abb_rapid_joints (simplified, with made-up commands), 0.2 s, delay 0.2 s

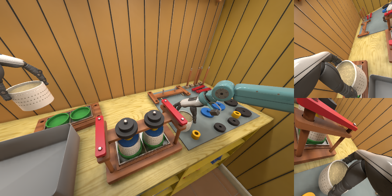R joints 116 65 -113 107 96 -42 -6, 529 -263 83, 0 0 -100, 71 70 0, 96, tips 15 -9 124, 21 100 126, 4 105 125. L joints 143 66 -108 92 107 -73 0, 539 358 303, 0 1 -100, -90 44 0, 87, tips 16 4 125, 21 -99 126, 4 -98 126. Torso joints 226. Base. Head -8 36. Camera 189 -12 476, 80 -11 -59, -14 -99 0
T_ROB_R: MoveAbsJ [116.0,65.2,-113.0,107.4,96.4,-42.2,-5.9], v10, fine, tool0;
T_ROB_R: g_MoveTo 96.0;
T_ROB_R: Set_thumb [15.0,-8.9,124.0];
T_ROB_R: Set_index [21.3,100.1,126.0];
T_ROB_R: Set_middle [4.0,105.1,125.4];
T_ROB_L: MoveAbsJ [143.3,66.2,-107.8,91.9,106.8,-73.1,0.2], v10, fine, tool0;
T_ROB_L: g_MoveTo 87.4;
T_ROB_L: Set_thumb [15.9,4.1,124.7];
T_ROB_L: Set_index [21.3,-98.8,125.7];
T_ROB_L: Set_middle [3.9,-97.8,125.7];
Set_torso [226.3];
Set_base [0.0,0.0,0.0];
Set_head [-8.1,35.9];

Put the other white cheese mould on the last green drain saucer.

T_ROB_R: MoveAbsJ [115.5,64.8,-115.0,107.0,95.8,-39.9,-6.1], v40, fine, tool0;
T_ROB_R: g_MoveTo 92.7;
T_ROB_R: Set_thumb [15.0,-7.0,124.2];
T_ROB_R: Set_index [21.3,103.7,125.1];
T_ROB_R: Set_middle [4.0,96.7,125.4];
T_ROB_L: MoveAbsJ [143.2,66.2,-107.8,91.9,106.8,-73.0,0.2], v10, fine, tool0;
T_ROB_L: g_MoveTo 72.4;
T_ROB_L: Set_thumb [16.4,-15.0,126.6];
T_ROB_L: Set_index [20.3,-88.5,127.5];
T_ROB_L: Set_middle [4.6,-90.0,125.9];
Set_torso [227.8];
